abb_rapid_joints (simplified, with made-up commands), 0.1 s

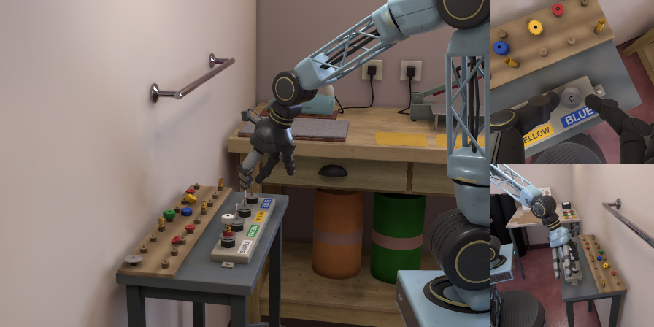R joints -1 -1 -40 124 0 31 87, 501 -355 77, 35 -26 -90, -60 -80 0, 35, tips 0 -30 176, 30 125 157, 0 28 178, -30 122 159. Torso joints 274. Camera 495 1294 607, 2 -96 -28, -100 -2 0
MoveAbsJ [-1.1,-1.0,-40.0,124.0,0.4,31.0,87.3], v10, fine, tool0;
g_MoveTo 34.7;
Set_thumb [0.0,-29.9,175.7];
Set_index [30.3,124.8,156.9];
Set_middle [0.0,28.1,177.9];
Set_ring [-30.3,122.1,159.4];
Set_torso [273.7];

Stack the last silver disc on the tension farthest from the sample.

MoveAbsJ [-2.7,-3.2,-36.9,121.8,-4.8,35.1,94.9], v300, fine, tool0;
g_MoveTo 35.4;
Set_thumb [0.0,-29.7,175.2];
Set_index [30.3,124.8,157.1];
Set_middle [0.0,28.4,177.8];
Set_ring [-30.3,124.7,156.6];
